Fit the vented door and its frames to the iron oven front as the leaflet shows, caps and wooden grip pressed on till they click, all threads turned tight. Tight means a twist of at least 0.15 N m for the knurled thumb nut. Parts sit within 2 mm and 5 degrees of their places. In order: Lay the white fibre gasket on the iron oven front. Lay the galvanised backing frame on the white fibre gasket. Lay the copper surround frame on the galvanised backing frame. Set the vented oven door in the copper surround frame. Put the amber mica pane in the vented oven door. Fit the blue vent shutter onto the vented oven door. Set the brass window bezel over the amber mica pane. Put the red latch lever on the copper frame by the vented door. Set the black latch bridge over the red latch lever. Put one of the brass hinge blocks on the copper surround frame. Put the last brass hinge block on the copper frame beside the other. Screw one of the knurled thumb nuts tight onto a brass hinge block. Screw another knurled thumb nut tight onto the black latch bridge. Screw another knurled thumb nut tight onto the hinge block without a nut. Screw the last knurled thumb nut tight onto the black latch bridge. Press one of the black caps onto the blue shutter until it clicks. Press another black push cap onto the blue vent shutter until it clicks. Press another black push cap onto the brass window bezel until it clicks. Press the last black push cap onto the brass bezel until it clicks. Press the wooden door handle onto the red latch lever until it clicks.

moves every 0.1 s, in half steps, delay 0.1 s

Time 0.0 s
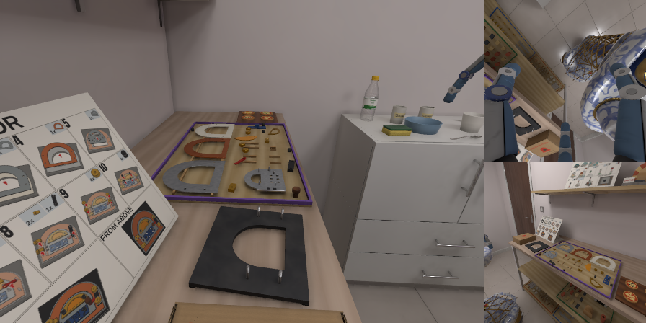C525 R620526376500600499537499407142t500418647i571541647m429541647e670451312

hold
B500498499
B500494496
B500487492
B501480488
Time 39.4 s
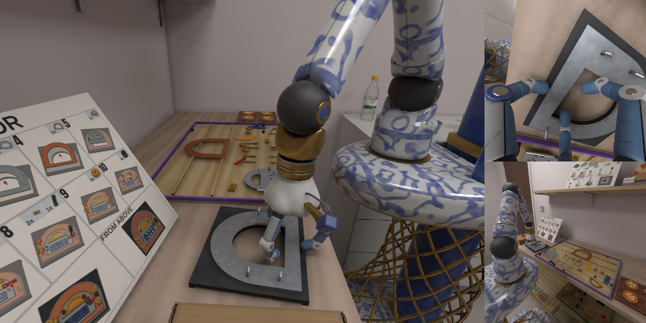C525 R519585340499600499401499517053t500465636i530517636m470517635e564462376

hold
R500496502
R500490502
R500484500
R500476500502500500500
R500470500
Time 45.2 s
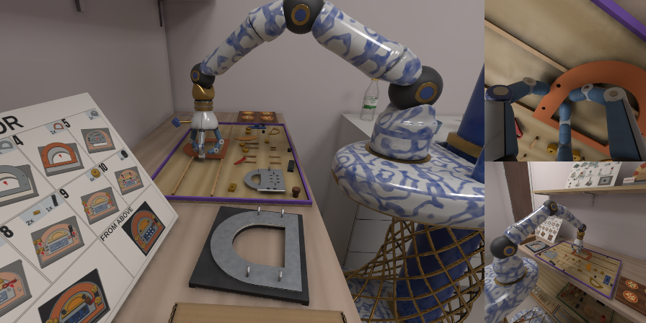C525 R466587443499599487504513599025t500467634i510507633m487507633e532483422

Ri496497500m505498500
Ri496497500m505498500
Ri496497500m505497500
Ri496496500m504497500
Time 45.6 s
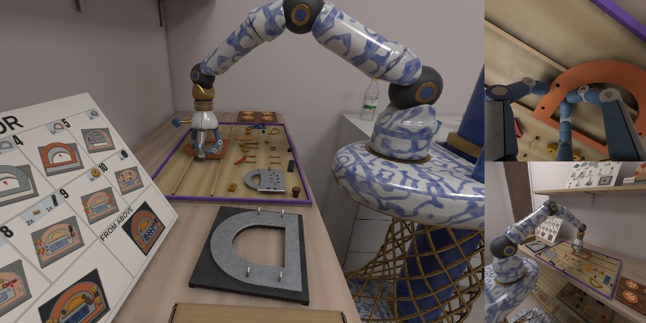C525 R467587443499599487504513599019t500466634i507505633m492505633e532483422

Rm505497500
R500502500t500504499i497497497m503498497
Rt500506498i495497495m504497495
hold
hold
Rt500505499i496497496
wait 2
R500500500
hold
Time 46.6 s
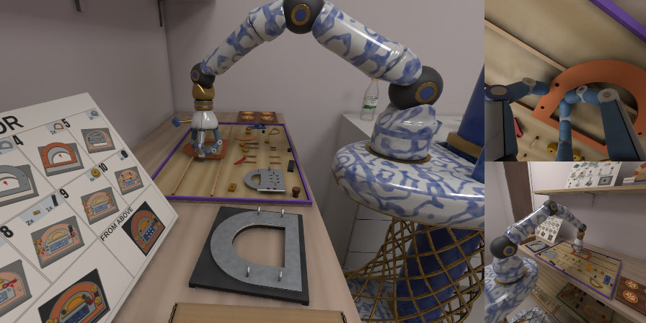C525 R466587443499599487504513599017t500467634i506504633m493504633e532483422

R500498500
R500494500
R500492500
R500488500
R500486500504500499500
R500484500506500501500
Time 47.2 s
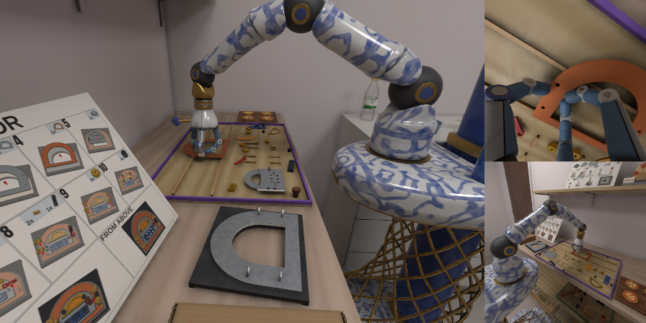C525 R466586443499599487504513599017t500467634i506505633m493505633e532482422

R500480500510500501500
R502480500510500501500
R502480498510500501500
R500482498510500501500
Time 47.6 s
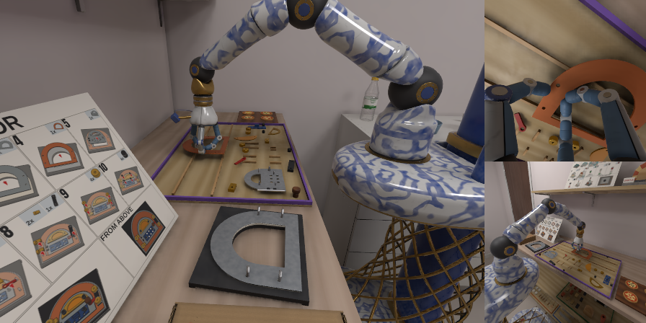C525 R467582443499600493505507600017t500468633i506506634m493506634e534479419

R500482500512500498500
R500484500510500499500
hold
hold
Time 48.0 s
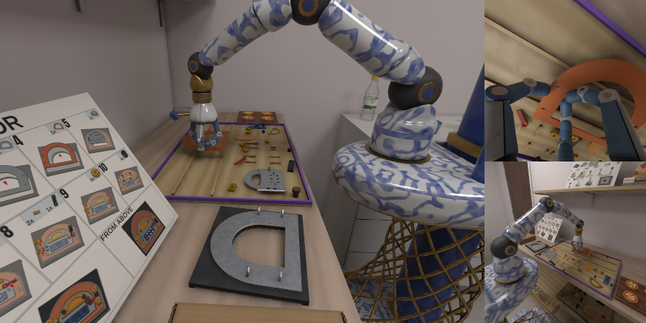C525 R466579443499600499504501600017t500468633i506506634m493506634e535478416

hold
hold
R506486487
R512474468502502502500
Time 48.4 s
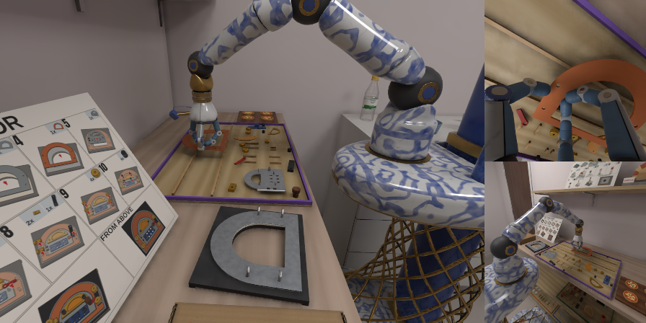C525 R467579443499600499504501600017t500468633i506506634m493506634e535477415

R520476439
R528488413500502500500
R537496390500502498500
R541498377500504498500
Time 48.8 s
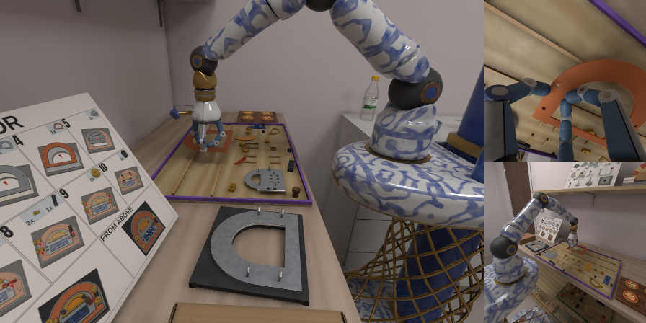C525 R472576426499600499506501600017t500468633i506506634m493506634e541470406

R543498373
R541498373500504500500
R541498373498504500500
R543498373
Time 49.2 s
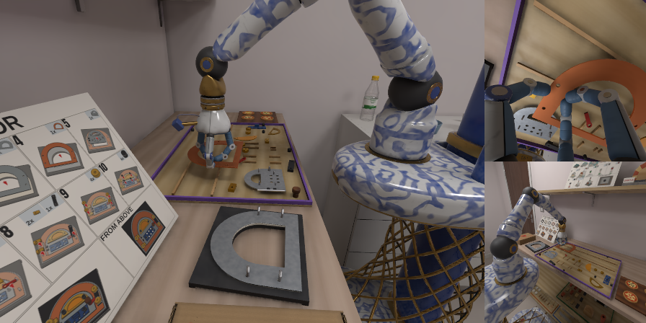C525 R481576400499600498509502600017t500468633i506506634m493506634e549465394

R543498373500504498500
R543498373500504498500
R541498373
R541498375498504500500
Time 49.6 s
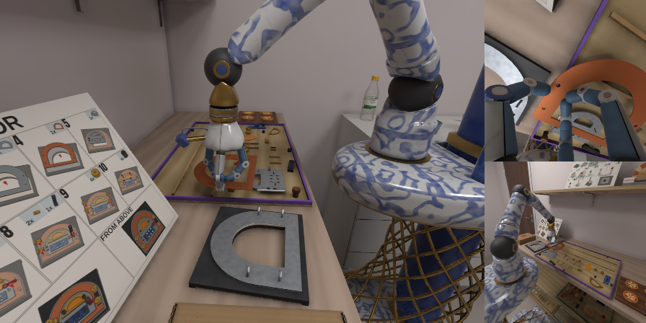C525 R490576374500600498511502599017t500468633i506506634m493506634e556464383

R541498373
R541496373500504498500
R541496375500504498500
R540498381
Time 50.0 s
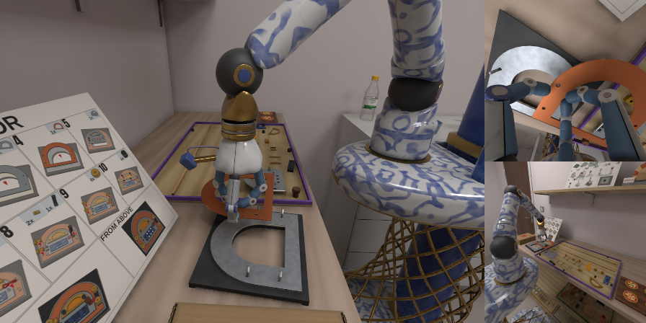C525 R498576347500600497514503599017t500468633i506506634m493506634e562465372

R537500392498502500500
R530504411500502500500
R520514441500502500500
R510520468
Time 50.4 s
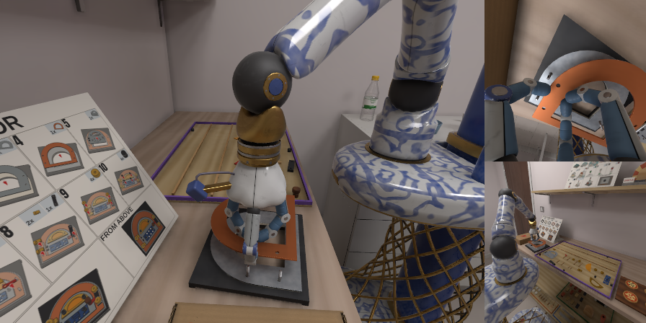C525 R505577328500600497516503599017t500468633i506506634m493506634e566470364

R503514490
hold
hold
hold
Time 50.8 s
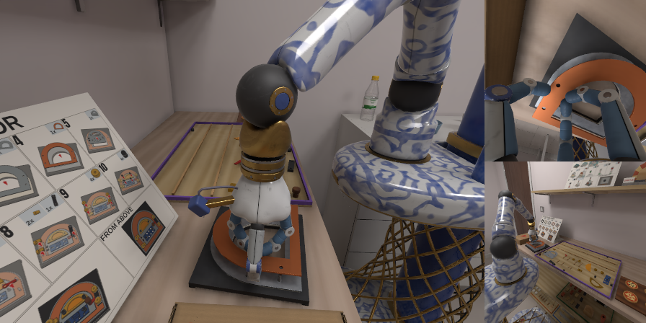C525 R505580327500600496516504599017t500468633i506506634m493506634e566471363

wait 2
R500496500500500498500
R498496500
R498498500502500498500
R500502500
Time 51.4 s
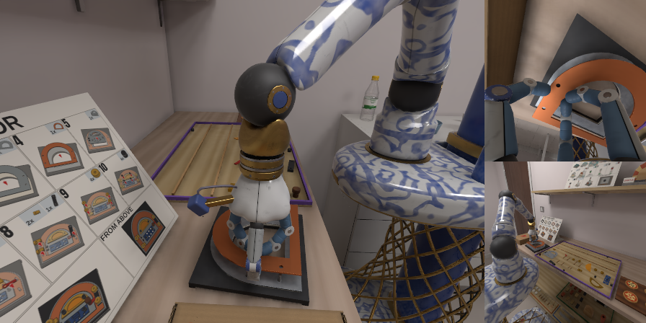C525 R505579327501600496516504599017t500468633i506506634m493506634e565471363

R500504500
R500502500
R500500500
hold
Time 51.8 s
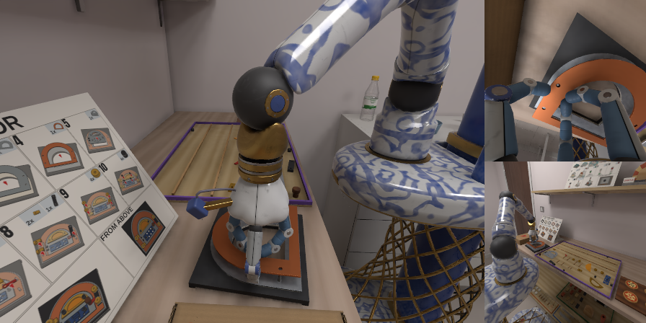C525 R505581327501600496516504599017t500468633i506506634m493506634e565472363

hold
R500502502
R500508502
R500512500
R500512500
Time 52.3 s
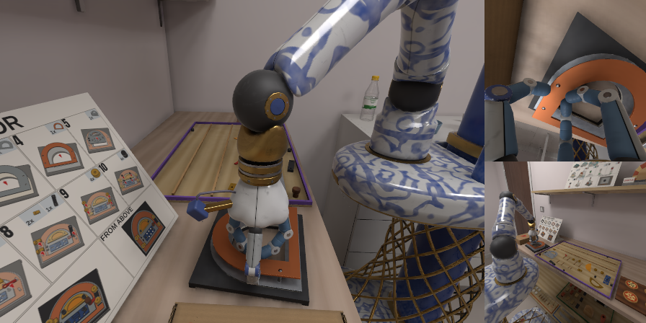C525 R505582327501600496516504599017t500468633i506506634m493506634e564473362

R500512500
R500510502
R500504500
hold
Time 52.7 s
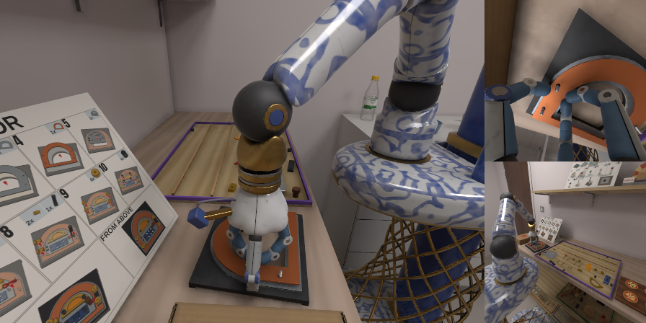C525 R505585327501600496516504599017t500468633i506506634m493506634e563474362

hold
hold
R500498502500500500500t500503500i498497496m502497496
Rt500501502i508503501m492503501
Rt500497504i520510503m480510503
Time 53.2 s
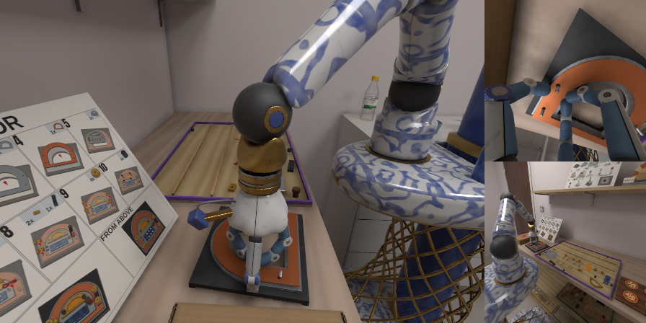C525 R505585327501600496516504599017t500468633i506506634m493506634e563474362

Rt500497503i524511503m477511503
Ri519510502m482509502
Rt500499500m491505501
Ri507504501
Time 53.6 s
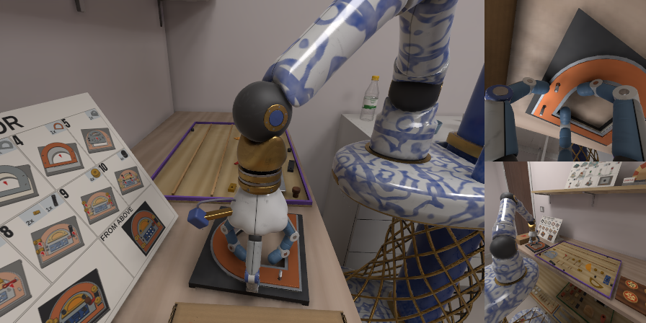C525 R505584327501600496516504599051t500465636i528516636m471517637e563473362

Ri505503501
hold
R500500500
Rt500499501i503501502
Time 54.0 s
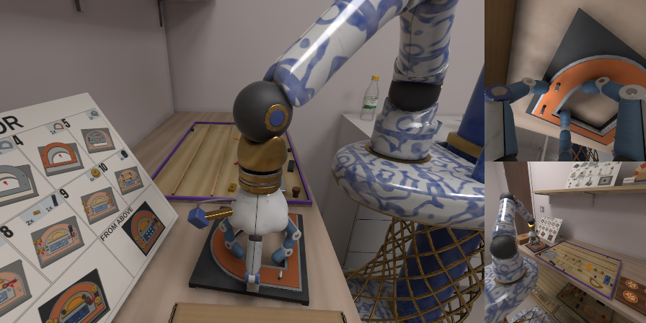C525 R505584327501600496516504599055t500465636i532519636m469518637e564473362

Ri503501502
R500492500
R500480500
R500470500502500502500i500500501
R500466502507500503500i498499499
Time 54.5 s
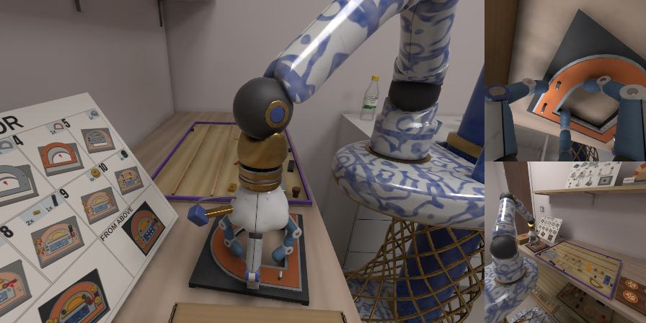C525 R505582327501600496516504599057t500464637i534519638m469518637e565472362

R500472500506500501500i497499499
hold
R500496500502500500500
hold
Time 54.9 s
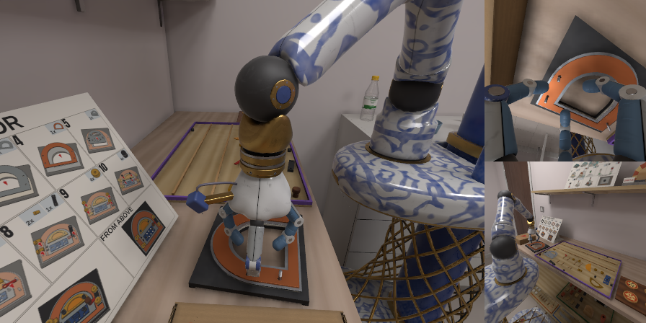C525 R505577327500600499516501599056t500464637i532518637m469518637e566471362

hold
R500494512500486500500t500504496i495497495m505497495
R500490526500468500500t500511495i490494495m510494495
R502490546500444500500i490494496m510494496
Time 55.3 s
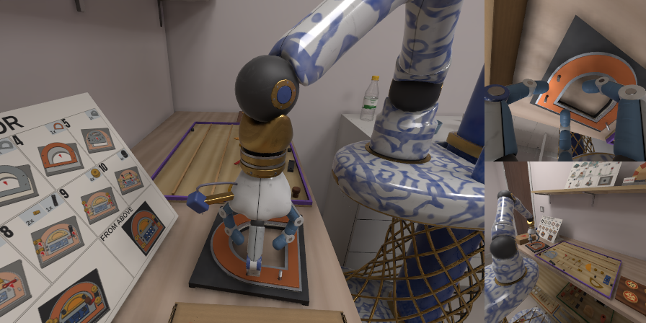C525 R505577328500600500509500600050t500467635i529517635m472516635e566469364

R504494558500426500500t500507499i491495499m509495499
R502498570502410500500t500503500i490494500m510494500
R503500578502400500500t500502500i496497500m504498500
R503500580502394500500t500503500i495497500m505497500
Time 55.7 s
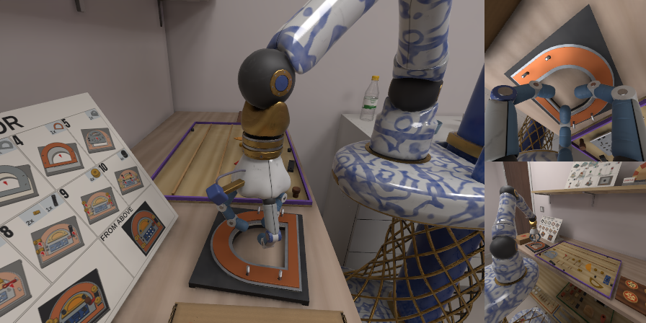C525 R505576341500600500455500589027t500476633i517510633m483510633e564463374

R503500580502394500500t500505500
R503500580502394500500
R501500581502396498500t500505500
R503500580502394498500t500505500
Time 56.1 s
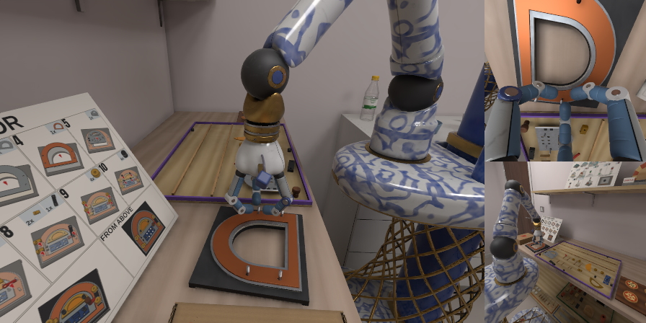C525 R506576358500600499406500534019t500480633i514508633m486508633e562457388

R503500580502396500500t500504497i493496496m506497496
R504500582502394500500t500501500i499500500m501500500
R504500582502394500500t500501500m499500500
R503500580504396497500t500500501
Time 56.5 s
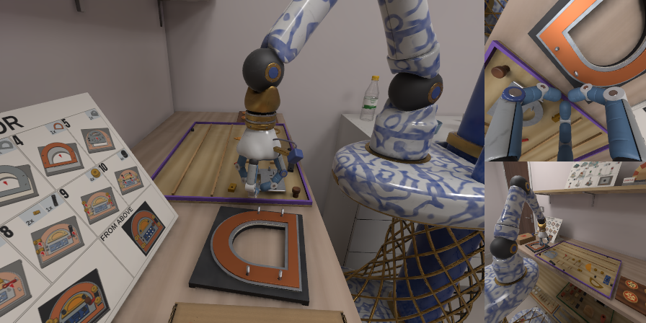C525 R507576374500600499408500461012t500484632i511507632m489507631e561454400

R503498580504394497500m498501501
R501500581502394498500i501500500
R504500582502394500500
R503500580502396500500
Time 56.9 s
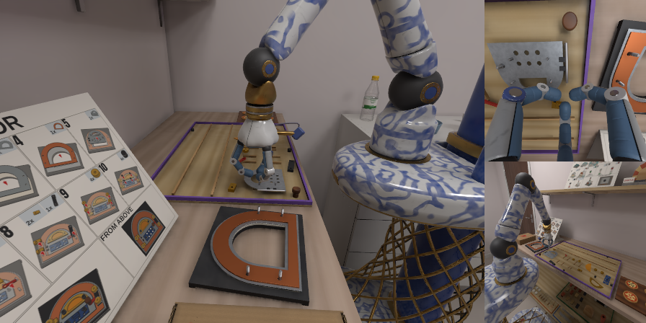C525 R507576391501600499459500409015t500485632i513508633m487508632e561453412

R505500578502398498500
R502504570502408498500
R502510560502422498500
R502518540502448500500
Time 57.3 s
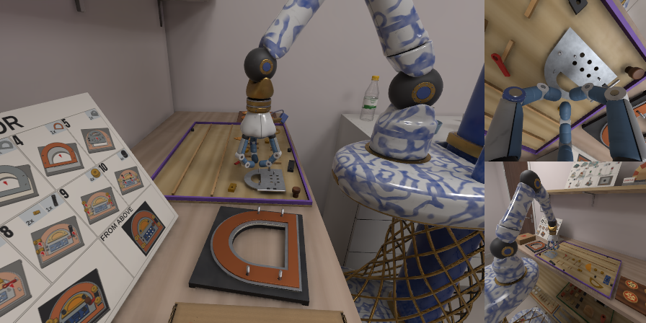C525 R508576405501600499520499402015t500485632i513508633m487508633e562453421

R501524520500470500500
R499518508
hold
hold
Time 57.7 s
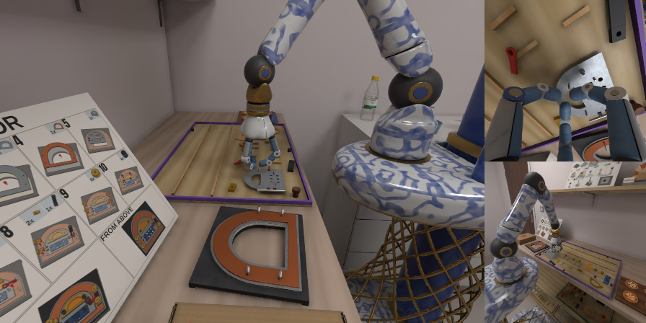C525 R508580411501600499545498411015t500485632i513508633m487508633e560454425

hold
R510504503
R519510505498504498500
R517518506
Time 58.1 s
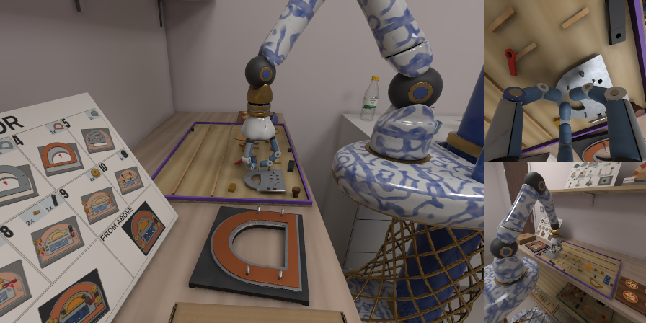C525 R510581411501600499544498410015t500485632i513508633m487508633e560454426

R507522503
R500522500
R500516500
R500508500
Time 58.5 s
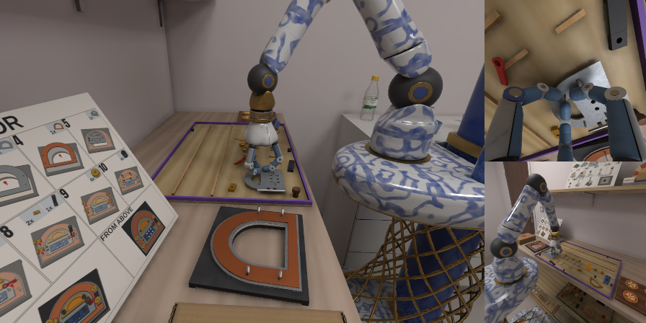C525 R511585411502600498543498410015t500485632i513508633m487508633e557456426

hold
hold
Rt500502500i498499500m502499500
Rt500505500i496498500m504498500
hold
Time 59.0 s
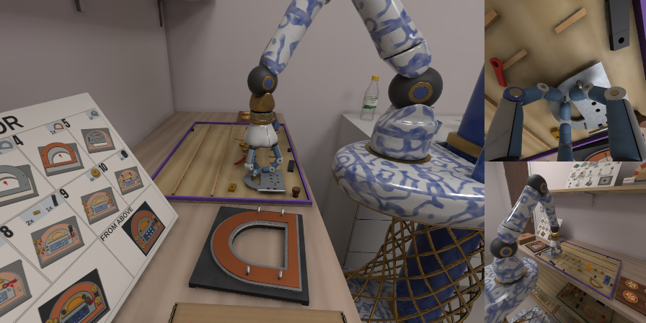C525 R511585411502600498543498410011t500487632i512507632m488507632e557456426

Rt500504500i496498500m504498500
Rt500504500i496498500m504497500
Rt500504500i496498500m504498500
Rt500504500i496498500m504498500
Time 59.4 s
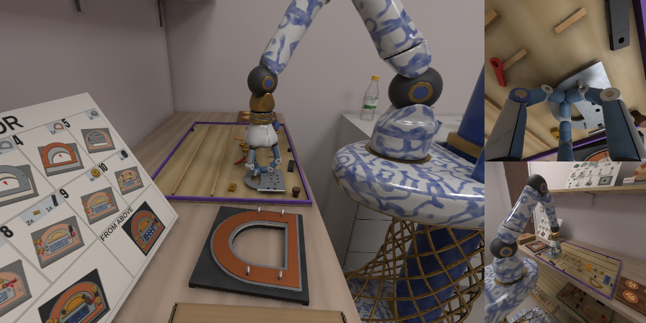C525 R511585411502600498543498410001t500492633i507504633m492505633e557456426

Rt500501499i498499498m502498498
Rt500506495i491495492m509494492
Rt500510491i486491486m514491486
Rt500512490i484491485m516491485
Ri485492487
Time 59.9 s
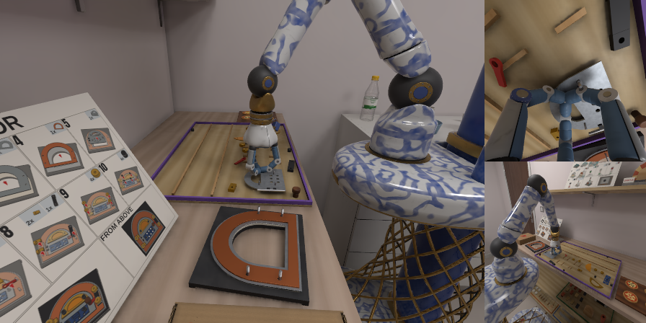C525 R511585411502600498543498410000t500493632i506503631m493505632e557456426

R500498500498500500500t500508494i490494492m511493491
R500498500493500497500i490495492
R500494502487500494500
R500492502482500490500
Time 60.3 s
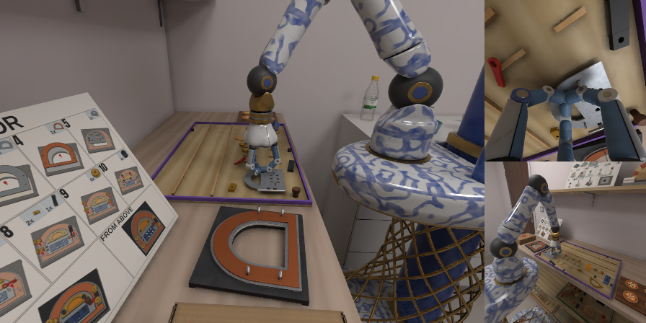C525 R511585411504600494543493410000t500493632i506503631m493505632e557457429

R500488502480500491500i489494491m512492490
R502486502487500494500i490495492m511492491
R500480502t500509493i488494490m513491488
R500478500500500500500t500510493i487493489m514491487
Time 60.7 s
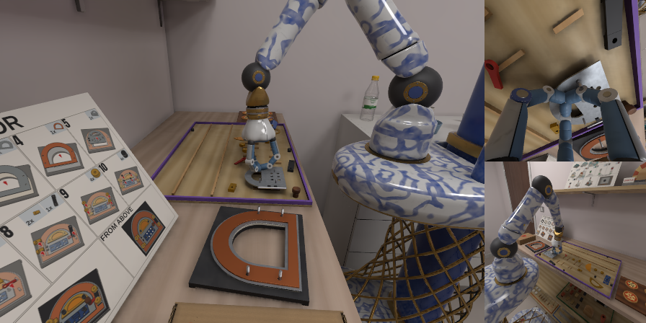C525 R511582411508599485543483411000t500493632i506503631m493504632e558458435

R500476500t500511492i486493488m515490486
R500476500500500502500t500511491i485492487m516490485
R500478502
hold
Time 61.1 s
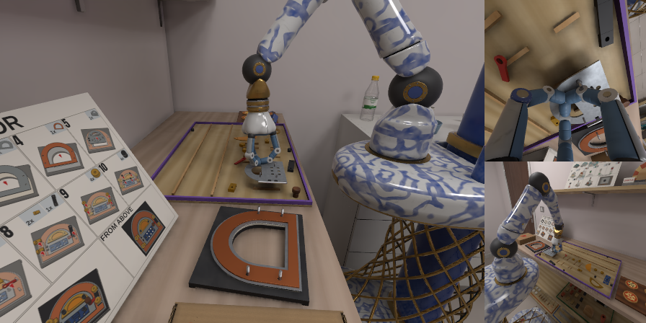C525 R511578411507599485543484411000t500493632i506503631m493504632e561455434

R500496500500500500500
hold
R500498500
R500496500
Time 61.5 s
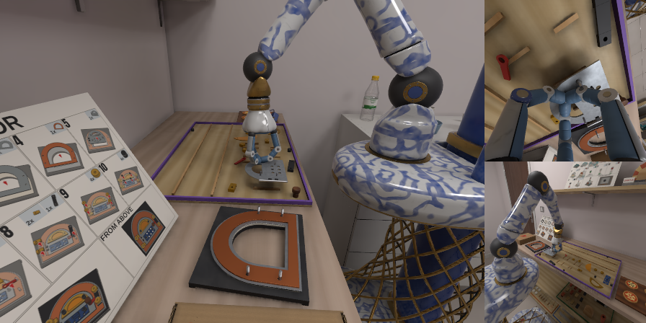C525 R511577411507599486543484411000t500493632i506503631m493504632e562455433

R498488488
R498480470500502498500
R494482444500504498500
R490490419498504498500
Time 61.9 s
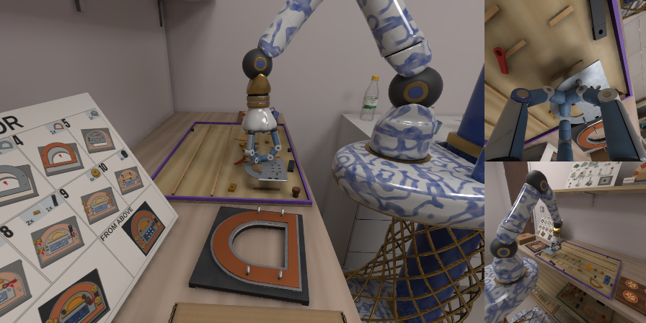C525 R510574405507599486542484410000t500493632i506503631m493503632e562454430

R488496399498506498500
R488498385498508500500
R487498379498508500500
R486498375498506500500m517491484
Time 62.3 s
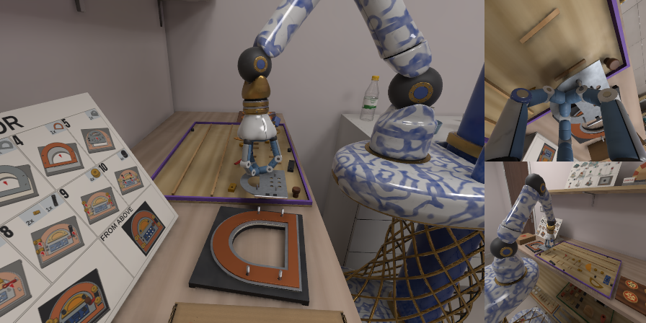C525 R508574383507599485537484409000t500493632i506503631m493503632e556456421

R487498379498506498500
R487498383498506498500
R490500398498506500500
R492506418498506500500
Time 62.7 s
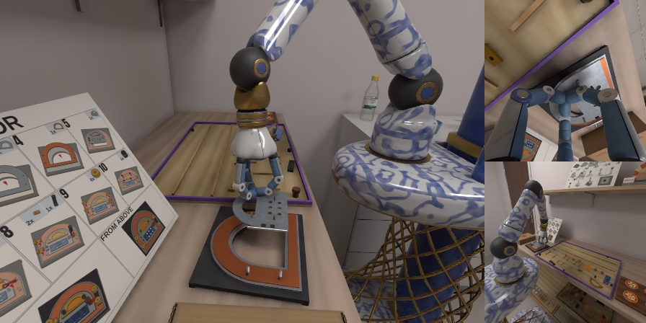C525 R505575359508599486533484407000t500493632i506503631m493504632e550461409

R495514448496504501500
R496518472
R499512492
hold
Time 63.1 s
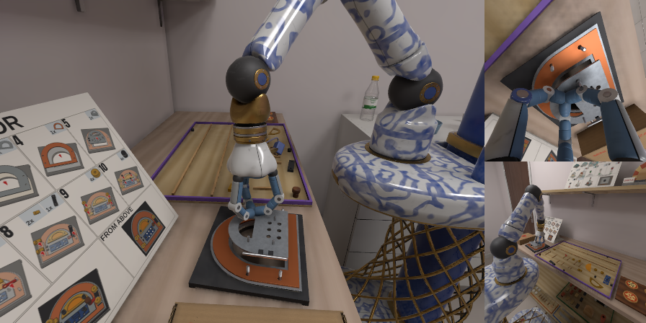C525 R505578351508598485531483407000t500493632i506503631m493504632e547464405

R500498502
hold
R500500500
R500504502502502502500e504498487
R501510504505502503500
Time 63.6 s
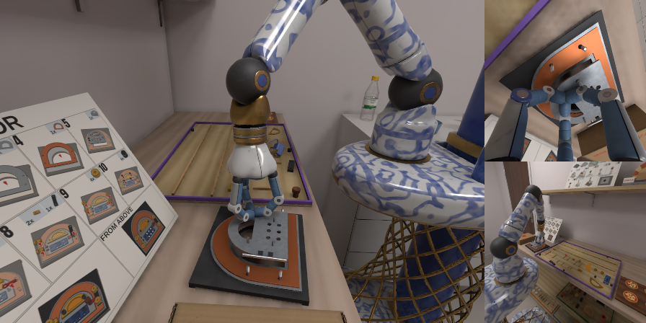C525 R505578351508599485531483407000t500493632i506503631m493504632e547464404

R502514502505500505500t500511492i485493488
R500516502503500504500
R500514502
R500510500
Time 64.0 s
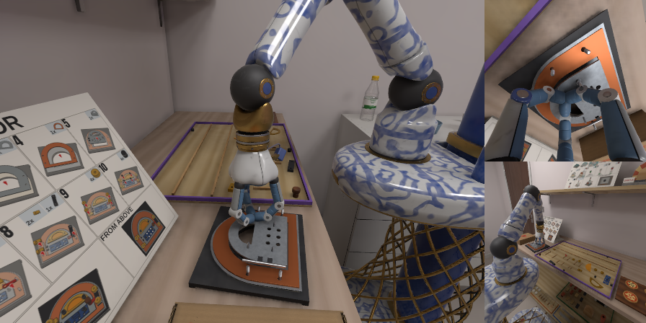C525 R505582352505599488531487406000t500493632i506504632m493504632e547465401

R504504497
R505500495
R505498495m518492483
R503500495498500498500
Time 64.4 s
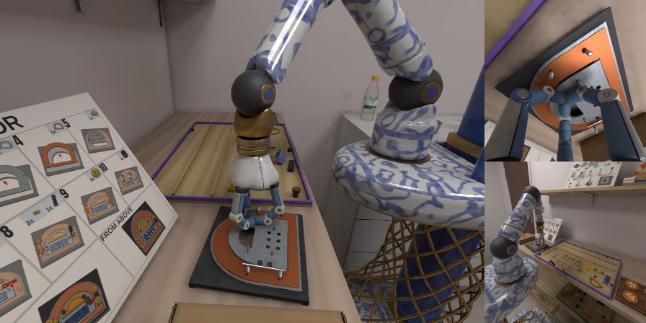C525 R505583351505599488531487406000t500493632i506504632m493504632e547465401

R502502498495500497500
R502504498493500497500
R500504500495500497500
R500504500495500497500
